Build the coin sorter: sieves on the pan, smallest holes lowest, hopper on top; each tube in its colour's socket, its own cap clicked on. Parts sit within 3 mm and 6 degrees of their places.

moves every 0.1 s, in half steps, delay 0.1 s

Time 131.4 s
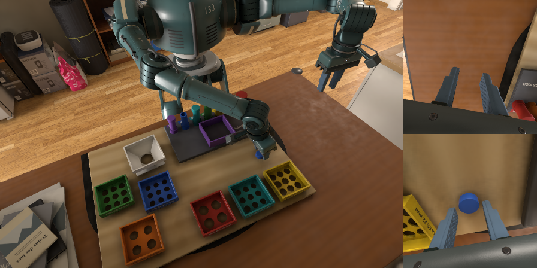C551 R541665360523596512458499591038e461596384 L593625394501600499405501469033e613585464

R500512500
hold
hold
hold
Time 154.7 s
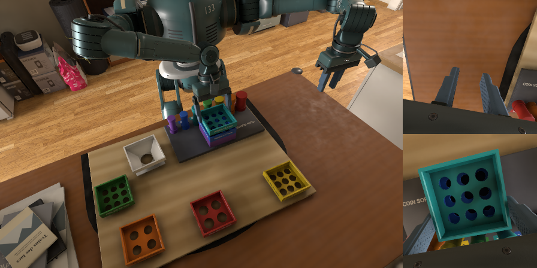C551 R502646387509597477408499461099e429568380 L593625394501600499405501469033e613585464

R500506498500498498500
R500510498
R500514500
R500514500
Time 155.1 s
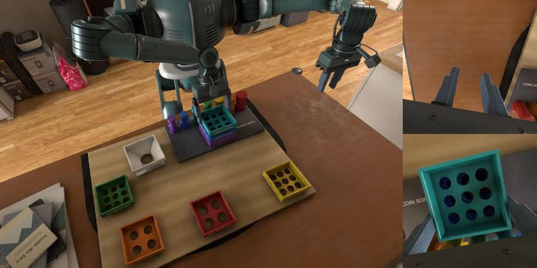C551 R502648387510597477408500460099e429569380 L593625394501600499405501469033e613585464

R500510500
hold
R500504500
hold
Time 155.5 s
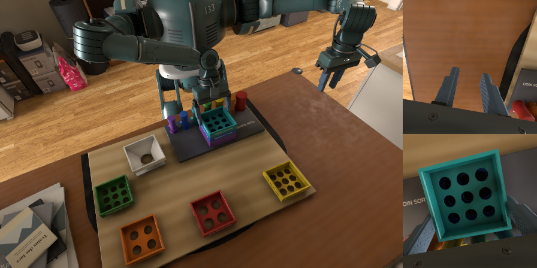C551 R502649387510597477408500460099e429569380 L593625394501600499405501469033e613585464

hold
R500502500500500500511
hold
hold
